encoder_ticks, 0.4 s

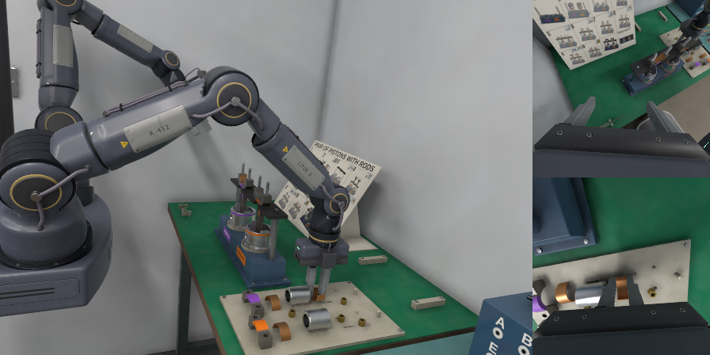R joints -3 64 -16 65 -7 50 97, 608 -235 20, 1 0 -100, 99 -12 0, 19. L joints 9 0 -7 110 13 43 -63, 451 285 298, 47 -33 -82, -57 -82 0, 92. Torso joints 551. Base. Camera 152 -910 484, 39 88 -25, 92 -38 10
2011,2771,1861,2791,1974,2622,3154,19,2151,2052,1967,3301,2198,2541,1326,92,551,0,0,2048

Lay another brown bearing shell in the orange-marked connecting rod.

1975,2704,1856,2813,1976,2674,3160,0,2151,2052,1967,3301,2198,2541,1326,92,551,0,0,2048
